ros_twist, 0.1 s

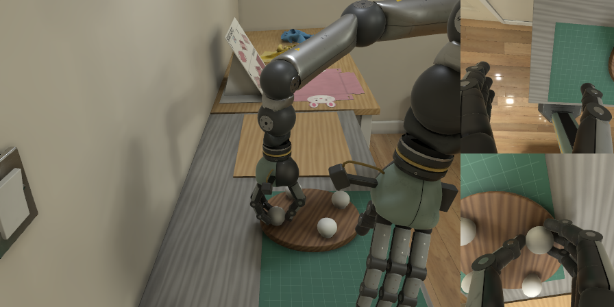R 613 -9 48, 1 0 -100, 99 -16 1, 36, tips 0 -24 145, 23 18 145, 0 29 147, -23 20 146. L 485 346 221, 26 -1 -97, 0 -100 1, 126, tips 0 76 145, 23 -74 147, 0 -74 147, -23 -74 147. Base. Camera 599 802 617, 12 -88 -45, -99 -10 -7

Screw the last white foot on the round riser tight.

right_twist: {linear: {x: 0.004, y: 0.001, z: -0.001}, angular: {x: -0.01, y: 0.00, z: -0.16}}
right_gripper: {position: 0.021}
right_thumb: {thumb_x: 0.000, thumb_y: 0.000, thumb_z: 0.000}
right_index: {index_x: 0.000, index_y: 0.000, index_z: 0.000}
right_middle: {middle_x: 0.000, middle_y: 0.000, middle_z: 0.000}
right_ring: {ring_x: 0.000, ring_y: 0.000, ring_z: 0.000}
left_twist: {linear: {x: 0.000, y: 0.000, z: 0.000}, angular: {x: 0.00, y: 0.00, z: 0.00}}
left_gripper: {position: 0.126}
left_thumb: {thumb_x: 0.000, thumb_y: 0.000, thumb_z: 0.000}
left_index: {index_x: 0.000, index_y: 0.000, index_z: 0.000}
left_middle: {middle_x: 0.000, middle_y: 0.000, middle_z: 0.000}
left_ring: {ring_x: 0.000, ring_y: 0.000, ring_z: 0.000}
cmd_vel: {linear: {x: 0.000, y: 0.000}, angular: {z: 0.00}}
